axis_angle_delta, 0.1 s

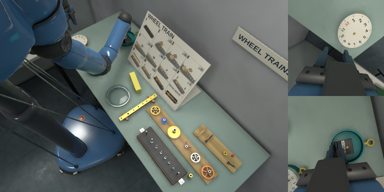R 575 27 51, 15 41 -90, 94 -35 0, 15. L 432 316 83, 0 0 -100, -98 -22 0, 50. Base. Camera -69 -659 955, 37 29 -88, 60 -80 -1

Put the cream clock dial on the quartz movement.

right position: 0.0 0.1 1.1; gripper: 1.5
left position: 0.0 0.0 0.0
base: 0.0 0.0 0.0
